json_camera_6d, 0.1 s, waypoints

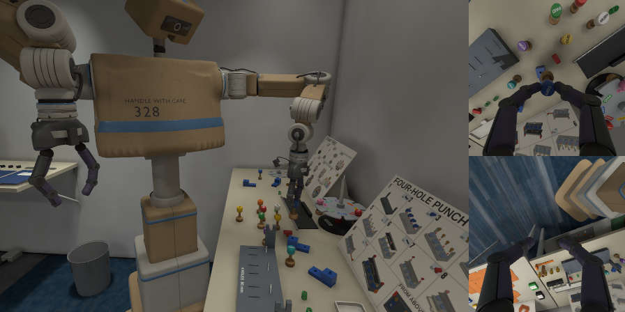R -324 74 489, -1 97 25, 47 -22 85, 40, tips 0 -29 146, 0 28 147. L 200 156 822, -3 97 26, 57 -20 80, 18, tips 0 19 145, 0 -16 146. Base. Camera 1291, 1 -97 -26
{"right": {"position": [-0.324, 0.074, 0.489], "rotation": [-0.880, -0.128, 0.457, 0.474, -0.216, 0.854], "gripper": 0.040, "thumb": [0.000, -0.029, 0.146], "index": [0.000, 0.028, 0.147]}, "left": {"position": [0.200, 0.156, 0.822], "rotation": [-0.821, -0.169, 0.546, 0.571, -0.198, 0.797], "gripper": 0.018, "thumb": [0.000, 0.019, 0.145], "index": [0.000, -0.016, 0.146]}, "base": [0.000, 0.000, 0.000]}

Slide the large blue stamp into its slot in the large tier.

{"right": {"position": [-0.324, 0.074, 0.489], "rotation": [-0.879, -0.131, 0.458, 0.477, -0.223, 0.850], "gripper": 0.040, "thumb": [0.000, -0.029, 0.147], "index": [0.000, 0.028, 0.147]}, "left": {"position": [0.235, 0.160, 0.822], "rotation": [-0.879, -0.138, 0.456, 0.476, -0.220, 0.851], "gripper": 0.004, "thumb": [0.000, 0.007, 0.141], "index": [0.000, 0.003, 0.139]}, "base": [0.000, 0.000, 0.000]}
